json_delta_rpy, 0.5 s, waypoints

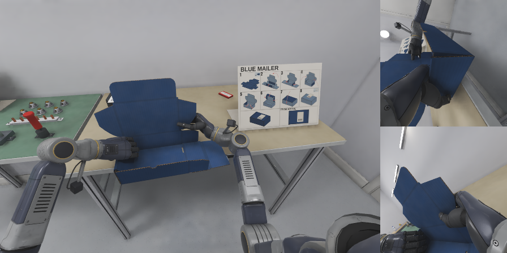R 607 -109 974, 12 99 -6, 96 -10 27, 0, tips 18 48 122, 21 61 125, 5 56 124, -11 52 121, -27 57 109. L 583 111 891, 66 -5 -75, 12 99 4, 35, tips 15 -25 125, 21 -82 126, 4 -68 126, -13 -63 122, -28 -69 110. Base. Camera 115 -22 1361, 76 -20 -62, -26 -97 0

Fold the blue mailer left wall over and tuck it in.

{"right": {"position": {"x": 0.0, "y": 2.3, "z": -7.8}, "rotation": {"roll": 0.0, "pitch": 1.1, "yaw": 0.2}, "thumb": {"thumb_x": -10.2, "thumb_y": 19.0, "thumb_z": -11.3}, "index": {"index_x": -0.1, "index_y": -16.3, "index_z": -6.6}, "middle": {"middle_x": 0.2, "middle_y": -10.3, "middle_z": -4.9}, "ring": {"ring_x": 0.4, "ring_y": -4.6, "ring_z": -2.0}, "little": {"little_x": -0.2, "little_y": 0.3, "little_z": 0.0}}, "left": {"position": {"x": -3.9, "y": 10.7, "z": 2.0}, "rotation": {"roll": 5.1, "pitch": -2.1, "yaw": 3.2}, "grip": 0.02, "thumb": {"thumb_x": 1.3, "thumb_y": -20.3, "thumb_z": -6.1}, "index": {"index_x": 0.0, "index_y": 18.3, "index_z": -3.0}, "middle": {"middle_x": 0.3, "middle_y": 12.0, "middle_z": -4.2}, "ring": {"ring_x": 0.1, "ring_y": -1.5, "ring_z": -0.2}, "little": {"little_x": 0.2, "little_y": 0.6, "little_z": -0.1}}, "base": {"forward": -0.5, "left": 0.1, "turn_left": 0.0}}
